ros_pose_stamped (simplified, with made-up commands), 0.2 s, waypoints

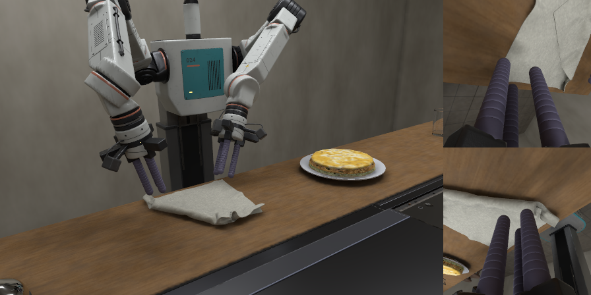R 682 -426 64, -2 26 -97, -13 -96 -26, 19. L 628 -221 35, 28 -47 -84, 61 -59 53, 31. Camera 1353 -635 360, -83 47 -29, 51 86 -5
right_pose: {position: {x: 0.6821, y: -0.4259, z: 0.0643}, orientation: {x: -0.989, y: 0.065, z: 0.019, w: 0.130}}
right_gripper: {position: 0.0186}
left_pose: {position: {x: 0.6276, y: -0.2213, z: 0.0350}, orientation: {x: 0.890, y: 0.355, z: 0.045, w: 0.282}}
left_gripper: {position: 0.0315}

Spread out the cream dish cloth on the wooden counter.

right_pose: {position: {x: 0.7162, y: -0.3521, z: 0.0615}, orientation: {x: -0.970, y: -0.005, z: 0.019, w: 0.244}}
right_gripper: {position: 0.0136}
left_pose: {position: {x: 0.6441, y: -0.2300, z: 0.0382}, orientation: {x: 0.861, y: 0.414, z: -0.085, w: 0.283}}
left_gripper: {position: 0.0537}
